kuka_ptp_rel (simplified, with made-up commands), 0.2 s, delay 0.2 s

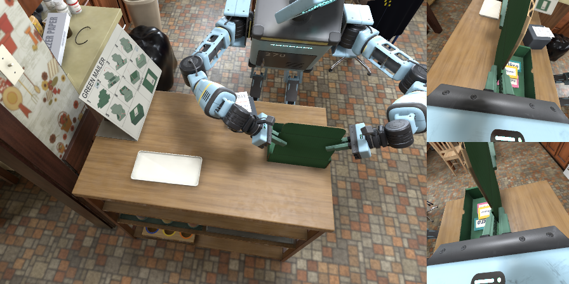R joints 118 28 -78 73 127 -61 -54, 614 -12 1020, -1 83 -55, 100 2 2, 6. L joints 124 43 -87 74 140 -68 -66, 613 152 1023, 1 -82 -57, -100 0 -2, 7. Torso joints 358. Base. Camera 1161 -164 1879, -51 -9 -86, -16 99 -2

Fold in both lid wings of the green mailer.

R: PTP_REL {A1 0.11, A2 0.02, A3 0.14, A4 -0.15, A5 0.06, A6 -0.25, A7 0.00}
R: GRIP(0.0)
L: PTP_REL {A1 -0.08, A2 2.54, A3 0.53, A4 2.54, A5 -0.18, A6 -0.33, A7 0.41}
L: GRIP(46.1)
